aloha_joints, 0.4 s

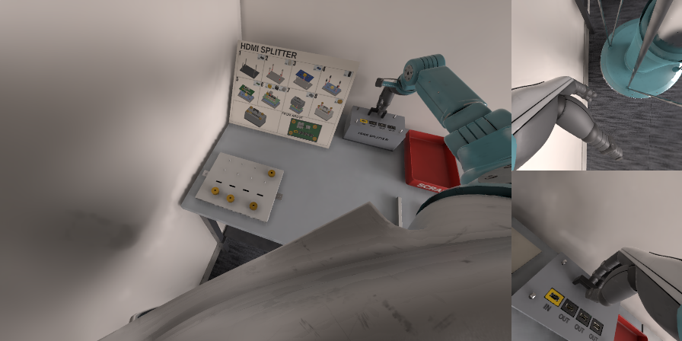R joints 27 59 -10 53 44 -57 24, 434 -697 966, -7 5 -100, 69 -72 -9, 10, tips 14 34 125, 21 58 125, 4 59 125. L joints -34 12 -9 80 10 -49 7, -22 257 644, -71 0 -70, -70 3 71, 96, tips 15 12 123, 21 -106 124, 4 -106 125. Torso joints 436. Base. Head -26 57. Camera 94 -30 1479, 49 -23 -84, -43 -90 0
[-0.596, 0.214, -0.160, 1.388, 0.168, -0.863, 0.114, 1.00, 0.015, 0.012, 0.123, 0.021, -0.106, 0.124, 0.004, -0.106, 0.125, 0.473, 1.027, -0.170, 0.923, 0.762, -0.991, 0.419, 0.10, 0.014, 0.034, 0.125, 0.021, 0.058, 0.125, 0.004, 0.059, 0.125, 0.436, 0.000, 0.000, 0.000, -0.445, 1.001]

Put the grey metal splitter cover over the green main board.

[-0.596, 0.214, -0.160, 1.389, 0.168, -0.863, 0.114, 1.00, 0.015, 0.012, 0.123, 0.021, -0.106, 0.124, 0.004, -0.106, 0.125, 0.474, 1.026, -0.170, 0.922, 0.762, -0.992, 0.417, 0.24, 0.015, 0.027, 0.125, 0.021, 0.066, 0.125, 0.004, 0.065, 0.125, 0.436, 0.000, 0.000, 0.000, -0.443, 1.001]
